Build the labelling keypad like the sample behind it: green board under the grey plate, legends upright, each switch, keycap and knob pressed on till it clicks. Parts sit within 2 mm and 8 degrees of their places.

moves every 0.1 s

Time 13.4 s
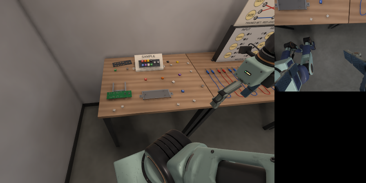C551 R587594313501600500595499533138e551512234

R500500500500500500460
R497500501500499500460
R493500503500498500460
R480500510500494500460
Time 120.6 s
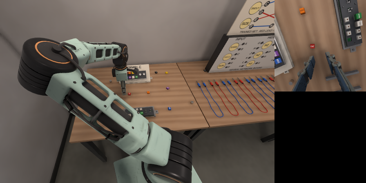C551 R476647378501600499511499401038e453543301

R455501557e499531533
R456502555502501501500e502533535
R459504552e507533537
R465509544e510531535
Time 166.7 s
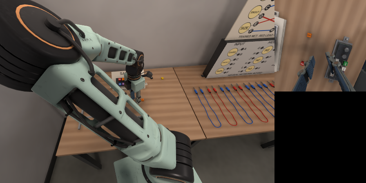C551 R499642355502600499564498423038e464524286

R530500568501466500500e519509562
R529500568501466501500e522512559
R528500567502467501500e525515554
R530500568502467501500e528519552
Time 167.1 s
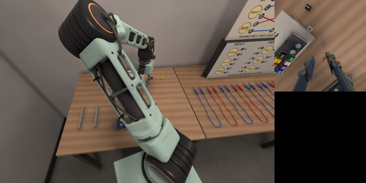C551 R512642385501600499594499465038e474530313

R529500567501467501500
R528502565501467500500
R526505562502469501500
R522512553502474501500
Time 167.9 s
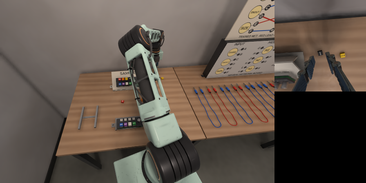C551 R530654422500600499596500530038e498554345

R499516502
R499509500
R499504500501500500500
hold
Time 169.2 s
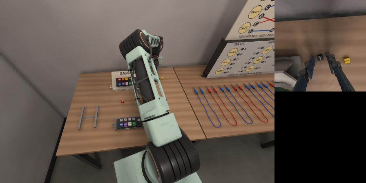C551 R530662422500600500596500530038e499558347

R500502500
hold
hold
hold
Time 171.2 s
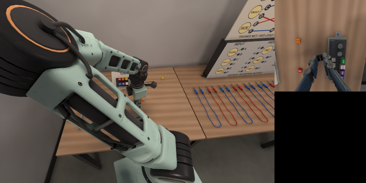C551 R498647342500600501532501405017e464523284

R485508458498524500500
R490512473499516500500
R494513485499508500500
R497510494499504500500
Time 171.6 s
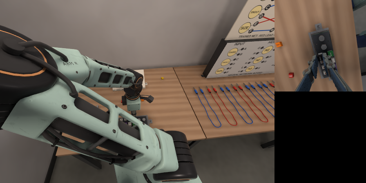C551 R494652331500600500511500401017e460525273

R500505498
hold
R500500500
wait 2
R500501500500499500500
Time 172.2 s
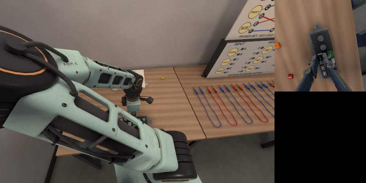C551 R494652331500600500510500401017e459525274

R501502500
R501504500
R500505500
R500506500
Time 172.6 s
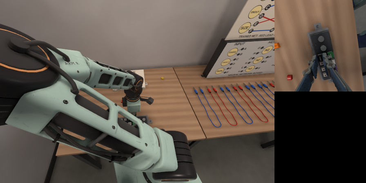C551 R494654331500600500511500401017e459526275

R500506500
R500507500
R500509500
R500509500
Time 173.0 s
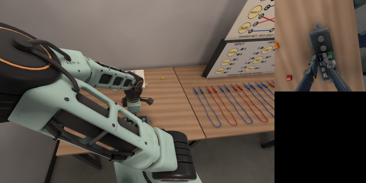C551 R494655331500600500511500401017e459526277

hold
R500507500
R500504500500500499510
R500503500500500500505
R500501500
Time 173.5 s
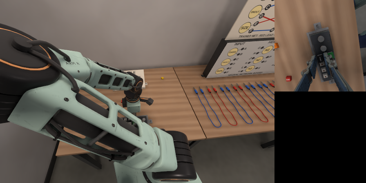C551 R494655331500600500511500401026e459526276

hold
hold
hold
R500499500
hold
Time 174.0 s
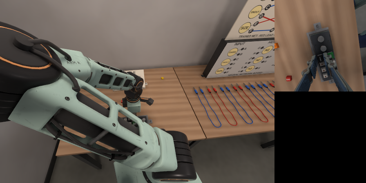C551 R494655331500600500511500401022e459526276

hold
hold
R500496500
R501490502
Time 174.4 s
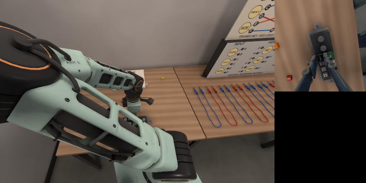C551 R495654331500600500511500401022e459525276

R504484507e501497495
R509481516500499500516
R519487532
R528495546500498500500
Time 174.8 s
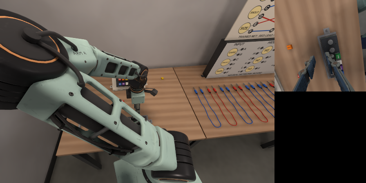C551 R501648341500600500512500401038e461525280

R533499556500498500500
R536500561500498500500e509517562
R537500562501498500500e513521560
R538500563501498500500e519522557
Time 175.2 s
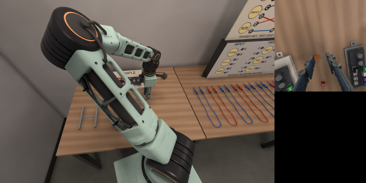C551 R517647367500600499516499401038e466532307

R538499562501497500500e524522553
R537499562e527523549
R537499563502498500500e531526547
R537501562502497500500
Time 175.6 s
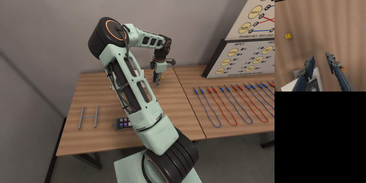C551 R534647394500600498520499402038e479543330

R535503559
R533506556502498499500
R527512547
R520518536502499500500
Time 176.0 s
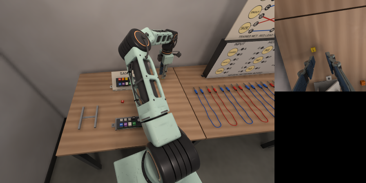C551 R548652416500600498522498403038e497557346

R512518523
R505515514502499500500
R501508506e500508503
R499504502
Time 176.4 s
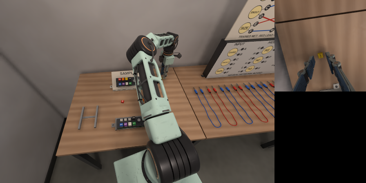C551 R551657421500600499523499403038e504565351

hold
hold
R500500500
hold
R500501500
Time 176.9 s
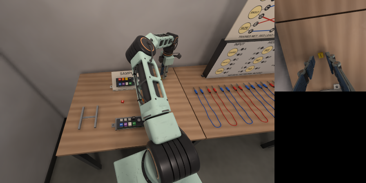C551 R551658421500600500523500403038e503565351

R500503500
R501505499
R501507498
R501508498
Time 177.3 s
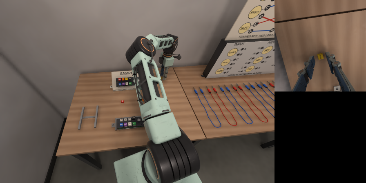C551 R551660420500600500523500403038e503566351

R500508499
R500506500500500500471
R500503500
R500502500
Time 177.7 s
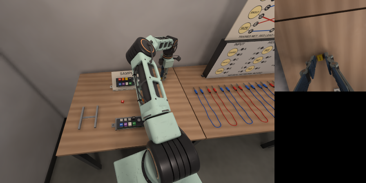C551 R551662420500600500523500403023e503567351

R500501500
hold
hold
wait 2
R500496500
